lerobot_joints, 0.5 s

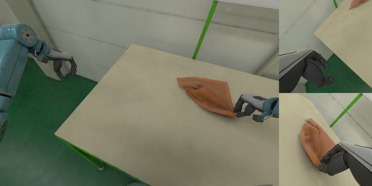R joints 65 93 -93 116 35 -32 62, 399 -457 45, 0 0 -100, 99 -10 0, 1, tips 16 35 125, 22 50 126, 4 52 126. L joints 59 25 -23 69 46 -89 -22, 609 280 127, -17 11 -98, -81 55 20, 34, tips 15 -22 125, 21 -71 126, 4 -72 125. Torso joints 306. Base. Head -5 52. Camera 144 -6 554, 62 -5 -79, -8 -100 0
{"right_j1.pos": 65.1, "right_j2.pos": 92.8, "right_j3.pos": -93.3, "right_j4.pos": 115.8, "right_j5.pos": 35.3, "right_j6.pos": -31.8, "right_j7.pos": 62.3, "right_grip.pos": 1, "right_thumb_x.pos": 15.5, "right_thumb_y.pos": 34.9, "right_thumb_z.pos": 125.0, "right_index_x.pos": 22.0, "right_index_y.pos": 50.5, "right_index_z.pos": 125.6, "right_middle_x.pos": 3.8, "right_middle_y.pos": 51.8, "right_middle_z.pos": 125.8, "left_j1.pos": 59.3, "left_j2.pos": 25.4, "left_j3.pos": -22.6, "left_j4.pos": 68.5, "left_j5.pos": 46.4, "left_j6.pos": -88.7, "left_j7.pos": -21.7, "left_grip.pos": 36, "left_thumb_x.pos": 15.2, "left_thumb_y.pos": -21.9, "left_thumb_z.pos": 124.5, "left_index_x.pos": 21.4, "left_index_y.pos": -71.2, "left_index_z.pos": 125.6, "left_middle_x.pos": 3.8, "left_middle_y.pos": -71.5, "left_middle_z.pos": 125.4, "t1.pos": 305.7, "forward.pos": 0.0, "left.pos": 0.0, "turn_left.pos": 0.0, "pan.pos": -4.9, "tilt.pos": 51.9}

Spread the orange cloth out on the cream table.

{"right_j1.pos": 68.7, "right_j2.pos": 106.8, "right_j3.pos": -109.7, "right_j4.pos": 126.1, "right_j5.pos": 13.6, "right_j6.pos": -24.9, "right_j7.pos": 76.4, "right_grip.pos": 0, "right_thumb_x.pos": 16.7, "right_thumb_y.pos": 54.5, "right_thumb_z.pos": 118.2, "right_index_x.pos": 20.0, "right_index_y.pos": 38.7, "right_index_z.pos": 120.6, "right_middle_x.pos": 4.4, "right_middle_y.pos": 45.8, "right_middle_z.pos": 123.2, "left_j1.pos": 59.3, "left_j2.pos": 25.4, "left_j3.pos": -22.6, "left_j4.pos": 68.6, "left_j5.pos": 46.3, "left_j6.pos": -88.7, "left_j7.pos": -21.7, "left_grip.pos": 36, "left_thumb_x.pos": 14.5, "left_thumb_y.pos": -21.1, "left_thumb_z.pos": 124.3, "left_index_x.pos": 21.4, "left_index_y.pos": -71.1, "left_index_z.pos": 125.6, "left_middle_x.pos": 3.9, "left_middle_y.pos": -72.1, "left_middle_z.pos": 125.3, "t1.pos": 305.6, "forward.pos": -0.1, "left.pos": -0.1, "turn_left.pos": 0.0, "pan.pos": -4.7, "tilt.pos": 51.9}
